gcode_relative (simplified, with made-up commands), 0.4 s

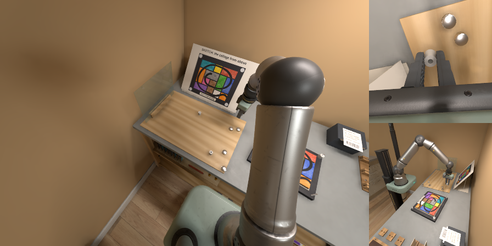R 559 174 90, 0 0 -100, -99 16 0, 16. Base. Camera -6 188 690, 49 30 -82, 53 -85 0

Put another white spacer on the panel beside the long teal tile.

G91 G1 X25.8 Y-106.5 Z-0.3 A0.0 B0.0 C0.0 S0.5
